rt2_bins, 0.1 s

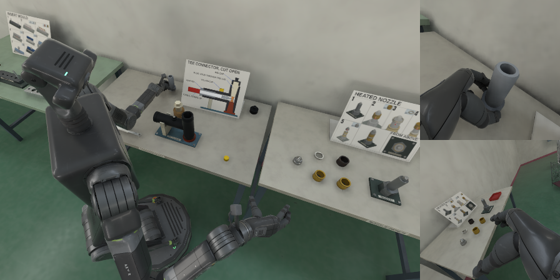R 428 -409 323, 71 54 -45, 65 -75 13, 96, tips 15 -12 123, 21 106 124, 4 106 125, -13 107 122, -28 104 102. L 489 664 43, 76 5 -64, 7 -100 0, 45, tips 14 -17 124, 23 -77 125, 6 -77 125, -10 -40 61, -21 -40 55. Base. Camera 113 -522 996, 32 52 -79, 87 -49 3

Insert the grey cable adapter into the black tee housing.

0 128 128 128 128 128 128 0 128 128 128 128 128 128 128 128 128 128 128 128 128 128 128 123 124 137 128 128 132 174 128 128 128 128 128 128 128 128 128 128 128 127 128 128 128 128 128 128
